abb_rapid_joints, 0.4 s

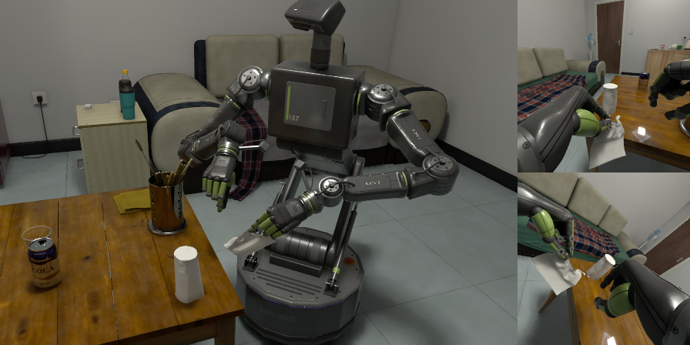R joints 31 31 -38 127 13 -84 41, 485 -114 717, 29 6 -95, 94 17 30, 9, tips 15 30 124, 15 64 126, 6 43 74, -10 41 66, -21 39 60. L joints 63 42 -86 106 11 -24 104, 526 3 700, 15 -70 -70, -93 14 -34, 0, tips 14 -40 125, 16 -52 126, 7 -45 64, -11 -42 57, -22 -41 52. Torso joints 194. Camera 1427 360 1323, -84 -33 -43, -39 92 5
T_ROB_R: MoveAbsJ [31.2,31.1,-38.4,127.1,13.5,-83.5,41.4], vmax, fine, tool0;
T_ROB_R: g_MoveTo 9.1;
T_ROB_R: Set_thumb [14.8,29.8,124.1];
T_ROB_R: Set_index [15.2,64.5,125.6];
T_ROB_R: Set_middle [6.5,43.4,74.4];
T_ROB_R: Set_ring [-9.7,40.6,65.8];
T_ROB_R: Set_little [-21.4,39.1,59.6];
T_ROB_L: MoveAbsJ [63.5,42.1,-86.3,105.7,10.8,-24.2,103.9], vmax, fine, tool0;
T_ROB_L: g_MoveTo 0.0;
T_ROB_L: Set_thumb [13.9,-39.7,125.2];
T_ROB_L: Set_index [16.4,-52.3,125.9];
T_ROB_L: Set_middle [6.7,-44.8,64.4];
T_ROB_L: Set_ring [-10.5,-41.9,57.3];
T_ROB_L: Set_little [-21.9,-41.5,52.2];
Set_torso [194.2];

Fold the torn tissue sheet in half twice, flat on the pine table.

T_ROB_R: MoveAbsJ [22.6,33.8,-35.6,124.8,10.4,-62.9,43.5], vmax, fine, tool0;
T_ROB_R: g_MoveTo 9.2;
T_ROB_R: Set_thumb [14.8,29.7,124.1];
T_ROB_R: Set_index [15.0,64.9,125.6];
T_ROB_R: Set_middle [6.5,43.3,74.4];
T_ROB_R: Set_ring [-9.7,40.6,65.9];
T_ROB_R: Set_little [-21.1,39.2,59.3];
T_ROB_L: g_MoveTo 0.5;
T_ROB_L: Set_thumb [15.2,-51.3,122.0];
T_ROB_L: Set_index [17.8,-43.7,123.1];
T_ROB_L: Set_middle [6.7,-44.5,65.0];
T_ROB_L: Set_ring [-10.5,-41.8,57.4];
T_ROB_L: Set_little [-21.3,-40.6,52.9];
